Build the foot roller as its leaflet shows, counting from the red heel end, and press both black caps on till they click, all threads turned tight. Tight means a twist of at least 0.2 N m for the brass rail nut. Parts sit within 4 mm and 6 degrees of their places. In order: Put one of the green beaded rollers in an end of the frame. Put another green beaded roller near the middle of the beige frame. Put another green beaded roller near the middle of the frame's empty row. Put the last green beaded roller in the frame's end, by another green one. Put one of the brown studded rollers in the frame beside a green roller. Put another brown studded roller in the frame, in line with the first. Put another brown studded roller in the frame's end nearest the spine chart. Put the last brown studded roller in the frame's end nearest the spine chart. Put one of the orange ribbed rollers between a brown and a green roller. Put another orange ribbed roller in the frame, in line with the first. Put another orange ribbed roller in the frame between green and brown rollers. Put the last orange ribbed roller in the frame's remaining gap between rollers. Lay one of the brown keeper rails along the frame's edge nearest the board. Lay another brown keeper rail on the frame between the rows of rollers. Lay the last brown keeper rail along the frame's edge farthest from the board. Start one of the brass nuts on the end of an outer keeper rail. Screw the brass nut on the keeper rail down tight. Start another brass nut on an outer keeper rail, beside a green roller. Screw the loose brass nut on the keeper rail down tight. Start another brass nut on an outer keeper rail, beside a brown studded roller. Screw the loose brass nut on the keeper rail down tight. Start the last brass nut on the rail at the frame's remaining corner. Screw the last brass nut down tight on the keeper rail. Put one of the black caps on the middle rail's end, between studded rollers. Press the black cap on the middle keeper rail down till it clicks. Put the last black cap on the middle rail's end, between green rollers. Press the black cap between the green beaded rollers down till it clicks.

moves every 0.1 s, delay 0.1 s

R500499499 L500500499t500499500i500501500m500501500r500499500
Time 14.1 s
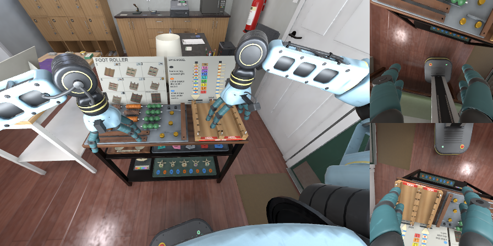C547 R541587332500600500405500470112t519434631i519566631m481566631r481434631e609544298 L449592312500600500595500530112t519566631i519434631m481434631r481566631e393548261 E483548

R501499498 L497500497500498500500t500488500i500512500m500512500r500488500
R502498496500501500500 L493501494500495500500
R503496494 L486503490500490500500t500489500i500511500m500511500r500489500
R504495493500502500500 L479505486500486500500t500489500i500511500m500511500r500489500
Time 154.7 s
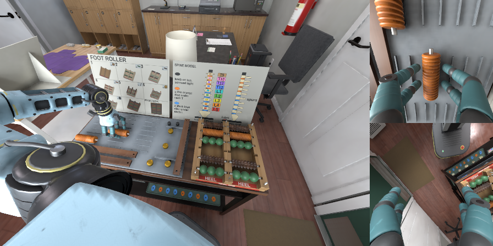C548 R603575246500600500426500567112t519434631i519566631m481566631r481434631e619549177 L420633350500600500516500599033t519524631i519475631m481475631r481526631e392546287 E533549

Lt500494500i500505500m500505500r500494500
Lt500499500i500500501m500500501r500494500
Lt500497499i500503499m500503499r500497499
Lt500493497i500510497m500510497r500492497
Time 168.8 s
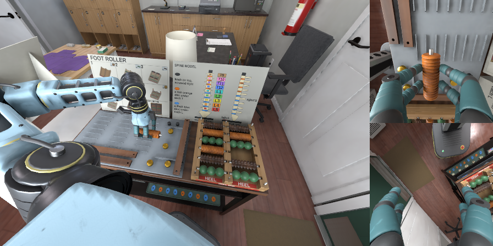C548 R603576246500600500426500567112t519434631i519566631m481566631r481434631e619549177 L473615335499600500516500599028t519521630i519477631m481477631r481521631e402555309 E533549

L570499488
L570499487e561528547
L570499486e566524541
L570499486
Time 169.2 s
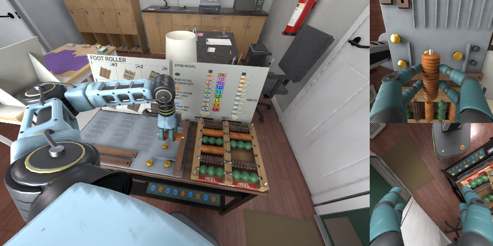C548 R603575246500600500426500567112t519434631i519566631m481566631r481434631e619549177 L497615331499600499516501599028t519521630i519477631m481477631r481521631e421566325 E533549

L570499485
L570499486
L570500486
L570500486501500499500
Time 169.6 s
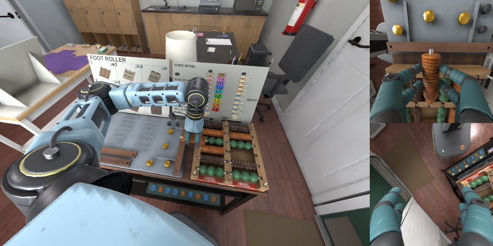C548 R603575246500600500426500567112t519434631i519566631m481566631r481434631e618549176 L521615327499600499516501599028t519521630i519477631m481477631r481521631e446571333 E533549

L570499486
L569499486
L569499486
L567501487
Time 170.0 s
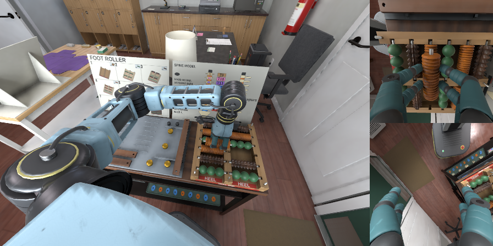C548 R603575246500600500426500567112t519434631i519566631m481566631r481434631e618549176 L545615322499600499516501599028t519521630i519477631m481477631r481521631e470572333 E533549

L559505488
L547509491
L530512495
L515513498
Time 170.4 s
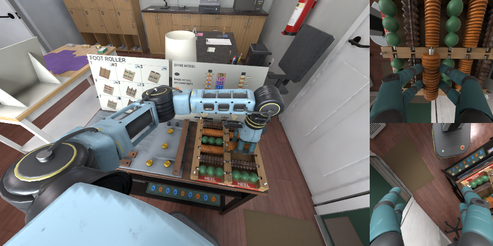C548 R602576246500600500426500567112t519434631i519566631m481566631r481434631e618549177 L562617319499600500516501599028t519521630i519477631m481477631r481521631e487571327 E533549

L504510500
L500506501
hold
hold
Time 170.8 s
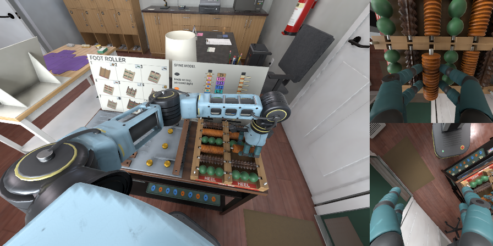C548 R603575246500600500426500567112t519434631i519566631m481566631r481434631e618549176 L564620319500600500516500599028t519521630i519477631m481477631r481521631e488572326 E533549

hold
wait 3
L498500500
L497500500
Lt500492498m500516494
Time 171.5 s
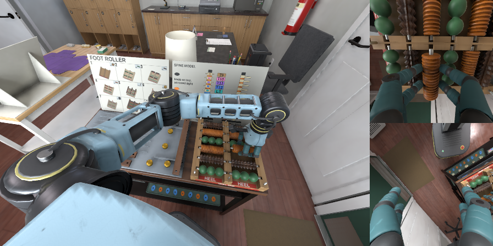C548 R603575246500600500426500567112t519434631i519566631m481566631r481434631e618549177 L564620319500600500516500599028t519521630i519477631m481477631r481521631e487572326 E533549

hold
hold
L498508499
L498517500
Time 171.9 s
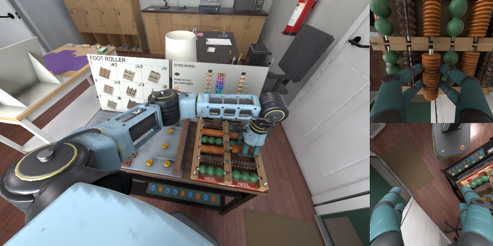C548 R603575246500600500426500567112t519434631i519566631m481566631r481434631e618549177 L563621319500600500516500599028t519522630i519477630m481477630r481521631e487573326 E533549

L498521500
L499519500
L499512499
L499506499
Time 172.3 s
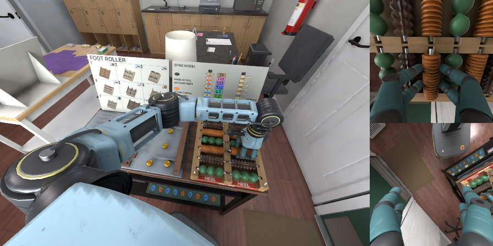C548 R603575246500600500426500567112t519434631i519566631m481566631r481434631e618549176 L563628319500600500516500599028t519522630i519477630m481477630r481521631e487575326 E533549

hold
hold
L499500500
hold
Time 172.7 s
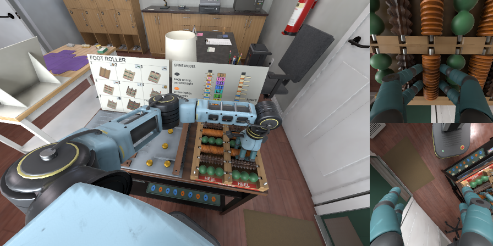C548 R603575246500600500426500567112t519434631i519566631m481566631r481434631e618549177 L563628319500600500516500599028t519522630i519477630m481477630r481521631e487576326 E533549

hold
hold
hold
Lt500496499i500508498m500508498r500492498
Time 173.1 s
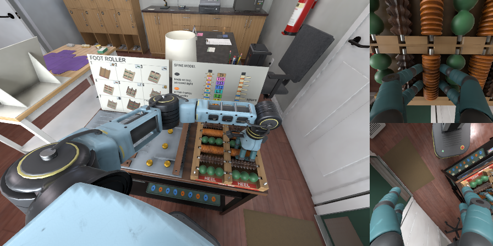C548 R603575246500600500426500567112t519434631i519566631m481566631r481434631e618549177 L563628319500600500516500599028t519522630i519477630m481477630r481522631e487576326 E533549

Lt500499500i500499500m500499500r500499500
Lt500502500i500498500m500498500r500502500
L498498500t500502500i500498500m500498500r500502500
L498489499
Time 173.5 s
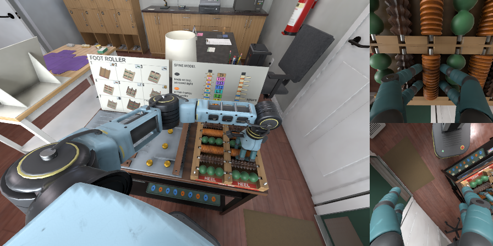C548 R603575246500600500426500567112t519434631i519566631m481566631r481434631e618549176 L563628319500600500516500599032t519523631i519476630m481476630r481524631e487576326 E533549

L497478500
L493468504500503500500t500501500r500501500
L487464509500507500500t500501500r500502500
L479472516500515500500t500501500
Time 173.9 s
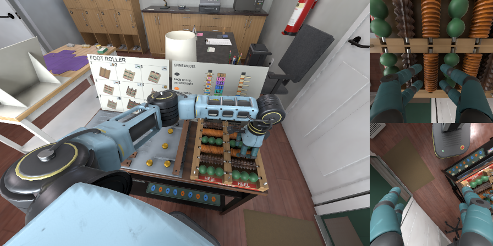C548 R603575246500600500426500567112t519434631i519566631m481566631r481434631e618549177 L561618321500600500521500598034t519525631i519475631m481475631r481525631e485572328 E533549

L471484521500523500500t500501500
L464494526500528500500
L460498529500531500500
L458499530500531501500m500499501
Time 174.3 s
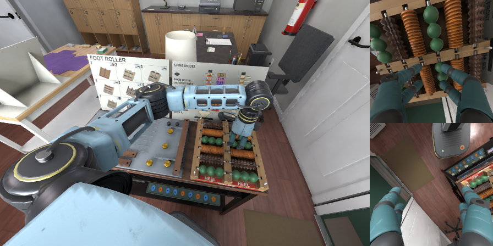C548 R603575246500600500426500567112t519434631i519566631m481566631r481434631e618549176 L551615328501600500547499588034t519525631i519475631m481475631r481526631e474570332 E533549

L458499530499531501500i500499501
L458499530499531501500
L458500530500532500500
L458500530500532500500
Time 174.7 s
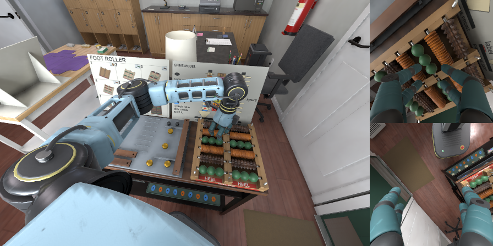C548 R603575246500600500426500567112t519434631i519566631m481566631r481434631e618549176 L535615340501600500579499562035t519525631i519474631m481474631r481526631e461569335 E533549

L458500530500532500500
L458500530500531501500
L458500530500531501500
L458499530500531501500
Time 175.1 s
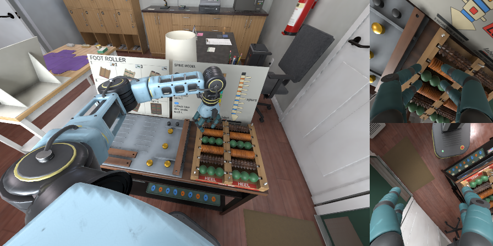C548 R603575246500600500426500567112t519434631i519566631m481566631r481434631e618549176 L523616349500600500594500534036t519525631i519474631m481474631r481526631e448567335 E533549

L459499530500532500500
L463500527500532500500
L467501524500530500500
L472507520501523500500
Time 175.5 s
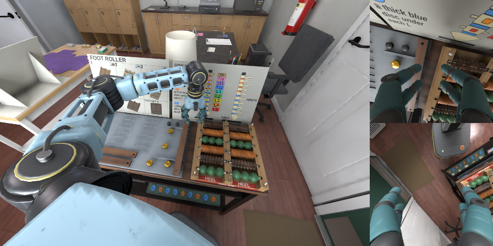C548 R603575246500600500426500567112t519434631i519566631m481566631r481434631e619549176 L511616358500600499600500497036t519525631i519474631m481474631r481526631e439566333 E533549

L478513515501515500500
L485515510
L492514505
L497510502
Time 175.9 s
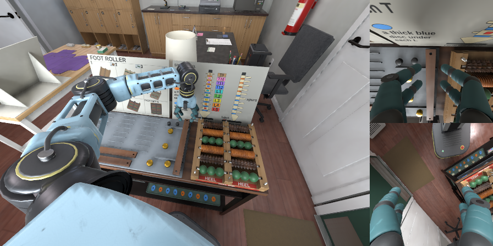C548 R603575246500600500426500567112t519434631i519566631m481566631r481434631e619549176 L505620363500600500599500484036t519525631i519474631m481474631r481526631e435566332 E533549

hold
L499502499
L499500499500500500500
hold
hold
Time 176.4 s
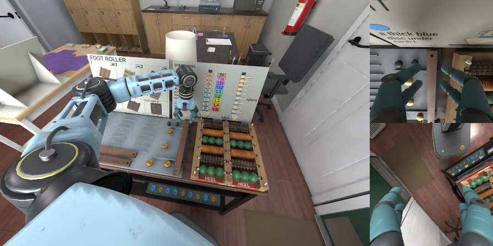C548 R603575246500600500426500567112t519434631i519566631m481566631r481434631e619549176 L505622363500600500599500484036t519525631i519474631m481474631r481526631e435567332 E533549

hold
hold
hold
L500499499
hold
hold
L500500499
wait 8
L498502490
L496505479
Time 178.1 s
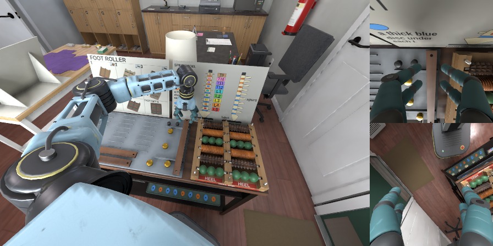C548 R603575246500600500426500567112t519434631i519566631m481566631r481434631e618549176 L505622363500600500599500484036t519525631i519474631m481474631r481526631e435567331 E533549

L494509465
L493512456
L493513456
L494514461
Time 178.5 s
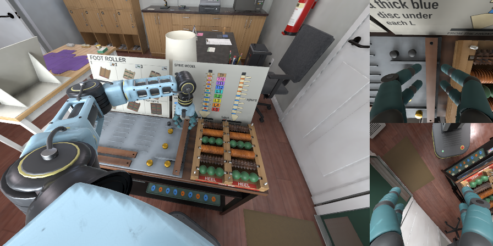C548 R603575246500600500426500567112t519434631i519566631m481566631r481434631e619549176 L503625351500600501599500484036t519525631i519474631m481474631r481526631e429568329 E533549

L496516472
L497519482
L498518490
L499515495
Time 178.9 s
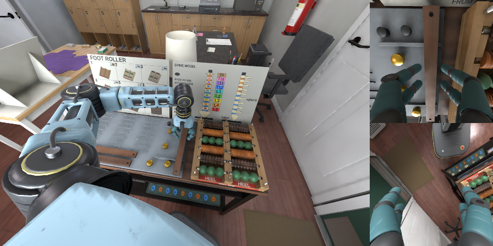C548 R603575246500600500426500567112t519434631i519566631m481566631r481434631e619549177 L502632342500600500599500484036t519525631i519474631m481474631r481526631e427570328 E533549

L499509497
hold
L499502499
hold
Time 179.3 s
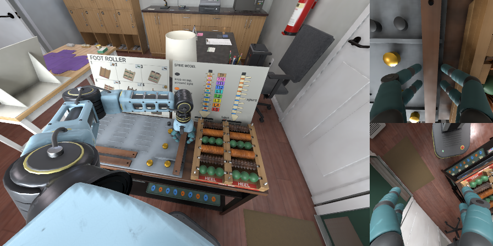C548 R603575246500600500426500567112t519434631i519566631m481566631r481434631e619549176 L502634342500600500599500484036t519525631i519474631m481474631r481526631e427570328 E533549

hold
hold
Lt500496501i500506500m500506500r500495500
hold
Lt500495500i500506500m500506500r500495500
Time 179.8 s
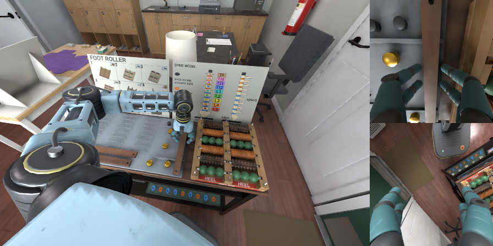C548 R603575246500600500426500567112t519434631i519566631m481566631r481434631e619549176 L502634342500600500599500484029t519523631i519477631m481477631r481523631e427571328 E533549

Lt500494500i500506500m500506500r500495500
Lt500496500i500506500m500503500r500495500
Lt500497499i500506498m500506498r500495499
Lt500491496i500515494m500515494r500487495
L500498500t500485494i500523490m500524490r500478491
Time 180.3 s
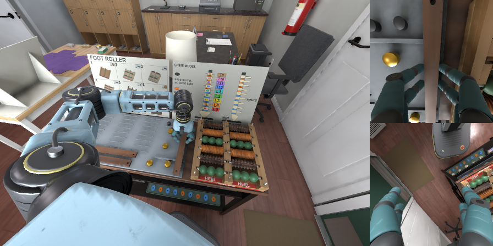C548 R603575246500600500426500567112t519434631i519566631m481566631r481434631e619549177 L502634342500600500599500484023t519520631i519481632m481480631r481520631e427571328 E533549

L500489499t500483493i500525489m500525489r500476489
L500478499
L502463499
L508454498
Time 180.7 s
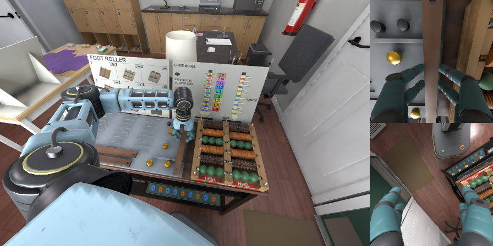C548 R603575246500600500426500567112t519434631i519566631m481566631r481434631e619549176 L502628342500600500599500484022t519519630i519481631m481481631r481519631e427569328 E533549

L522458494t500485494
L537469490e537495515
L543484489
L540496490
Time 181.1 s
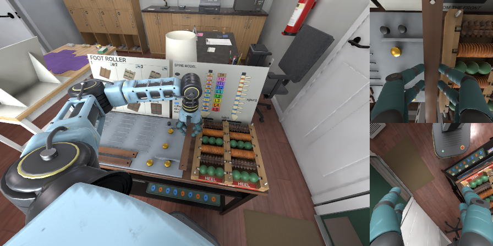C548 R603576246500600500426500567112t519434631i519566631m481566631r481434631e619549177 L512617339500600500599500484022t519519630i519481631m481481631r481519631e436567332 E533549

L527504493
L514508495
L505507497
hold
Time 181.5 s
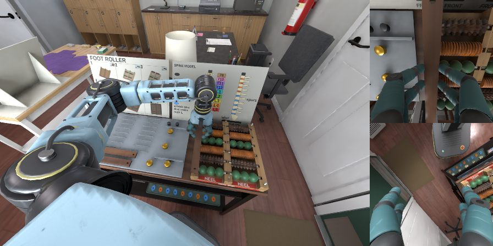C548 R603576246500600500426500567112t519434631i519566631m481566631r481434631e618549176 L519619338500600500599500484022t519519630i519481631m481481631r481519631e443569334 E533549

hold
hold
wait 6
L499502500
L500504501
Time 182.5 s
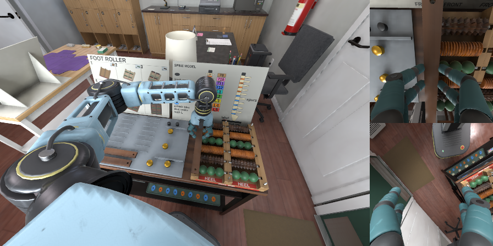C548 R603576246500600500426500567112t519434631i519566631m481566631r481434631e618549176 L520619338500600500599500484022t519519630i519481631m481481631r481519631e443569334 E533549

L500505501
L500505500
L499506500
L499508499
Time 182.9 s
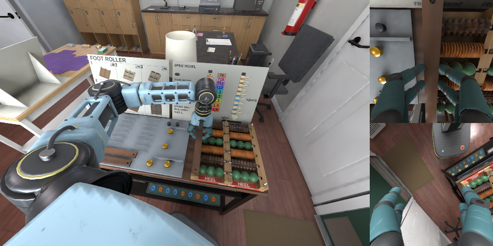C548 R603576246500600500426500567112t519434631i519566631m481566631r481434631e618549176 L520621338500600500599500484022t519519630i519481631m481481631r481519631e443570333 E533549

L499510499
L499510499
L499510500
L499509500
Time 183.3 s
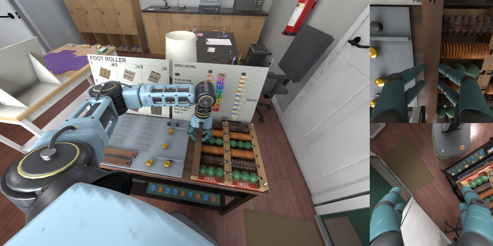C548 R603576246500600500426500567112t519434631i519566631m481566631r481434631e618549176 L520624338500600500599500484022t519519630i519481631m481481631r481519631e443571333 E533549

L499507500
hold
hold
hold
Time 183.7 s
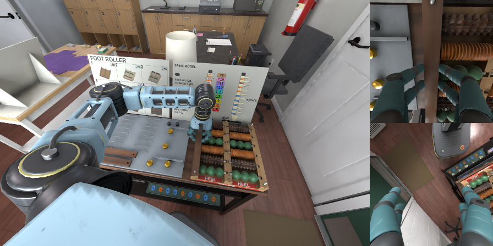C548 R603576246500600500426500567112t519434631i519566631m481566631r481434631e619549177 L520626338500600500599500484022t519519630i519481631m481481631r481519631e443571334 E533549

L499501500
L500500501
hold
L500501502
L500501500
L500501499
L499501497
L499501496
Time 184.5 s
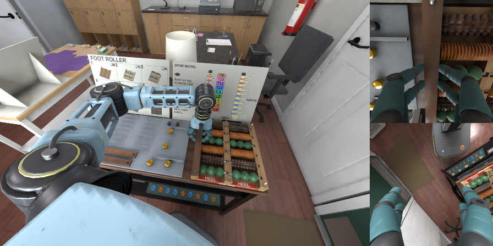C548 R603576246500600500426500567112t519434631i519566631m481566631r481434631e619549177 L520626338500600500599500484022t519519630i519481631m481481631r481519631e444571333 E533549

L500501496
L501500497
L501499499t500486496i500525488m500525489
L502499501
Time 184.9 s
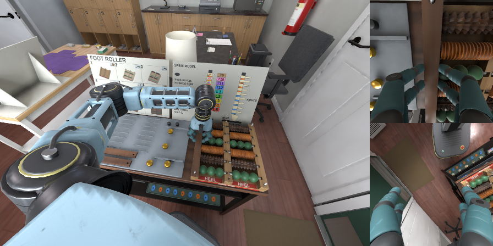C548 R603576246500600500426500567112t519434631i519566631m481566631r481434631e619549176 L520626337500600500599500484022t519519630i519481631m481481631r481519631e444571333 E533549

L502499502
L501499503
L500499503
L498499502
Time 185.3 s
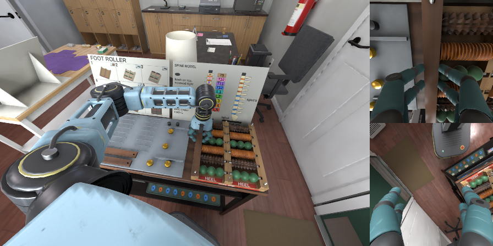C548 R603576246500600500426500567112t519434631i519566631m481566631r481434631e619549177 L520626338500600500599500484022t519519631i519481631m481481631r481519631e444571333 E533549

L498499501
L498499499
L498499498
L498499497
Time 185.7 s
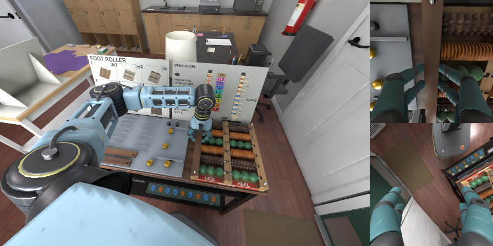C548 R603576246500600500426500567112t519434631i519566631m481566631r481434631e618549176 L520626338500600500599500484022t519519631i519481631m481481631r481519631e443571333 E533549

hold
L500500499
hold
L501501501
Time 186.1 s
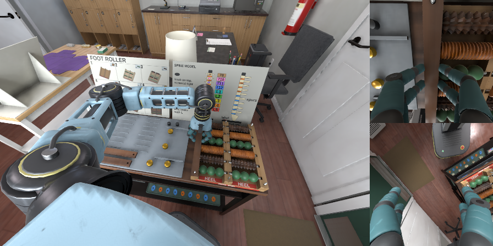C548 R603576246500600500426500567112t519434631i519566631m481566631r481434631e618549176 L520626338500600500599500484022t519519631i519481631m481481631r481519631e443571333 E533549

L500501501
L500501500
hold
hold
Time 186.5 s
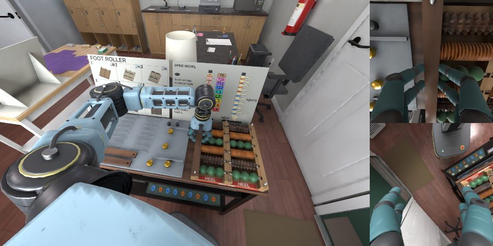C548 R603576246500600500426500567112t519434631i519566631m481566631r481434631e619549176 L520626338500600500599500484022t519519631i519481631m481481631r481519631e443572333 E533549

hold
hold
Lt500493498i500513495m500513495r500488496
Lt499500500i500501500m500501500r500501500
Lt500502500i500498500m500498500r500502500
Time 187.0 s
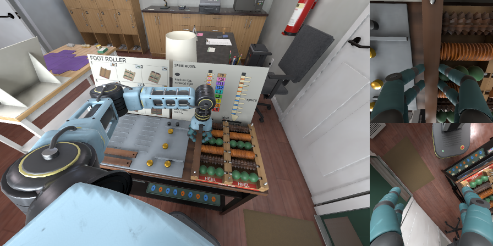C548 R603576246500600500426500567112t519434631i519566631m481566631r481434631e619549176 L520627338500600500599500484023t519520631i519480631m481480631r481520631e443572333 E533549

L499499500t500504500i500496500m500496500r500504500
L499491500t500506500i500494500m500494500r500506500
L500482499t500506500m500494499r500507500
L500480499i500497500m500497500r500504501
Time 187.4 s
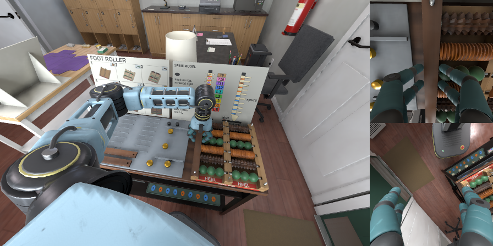C548 R603576246500600500426500567112t519434631i519566631m481566631r481434631e618549176 L520624338500600500599500484035t519526631i519475631m481474631r481525631e443571333 E533549

L499482499t500501500r500501500
L499488500t500499500
hold
hold
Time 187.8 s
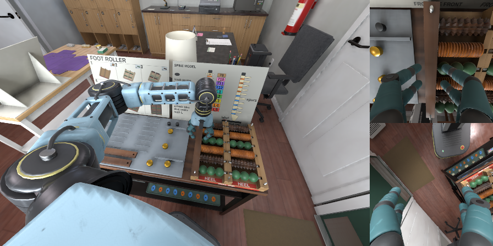C548 R603576246500600500426500567112t519434631i519566631m481566631r481434631e618549176 L520620338500600500599500484036t519526631i519474631m481473631r481526631e443569334 E533549

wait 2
Lt500502501i500498500m500499500r500502501
Lt500512503i500489502m500489502r500512503
Lt500526503i500474503m500474503r500526503
Lt500531500i500466500m500466500r500534500
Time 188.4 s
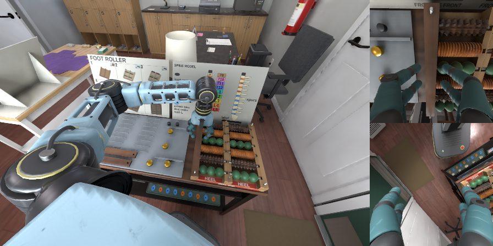C548 R603576246500600500426500567112t519434631i519566631m481566631r481434631e618549176 L520619338500600500599500484049t519533633i519468633m481468633r481532633e444569334 E533549

Lt500528497i500470498m500470498r500530498
hold
Lr500509498
hold
